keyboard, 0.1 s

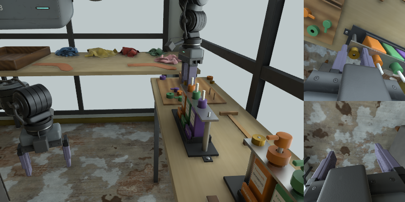R -297 413 471, 0 100 0, -93 0 -37, 94. L 135 233 721, 0 100 0, 29 0 -96, 34. Base. Camera 1163, 0 40 92, 100 -1 0

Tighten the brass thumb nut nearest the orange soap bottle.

L> q12
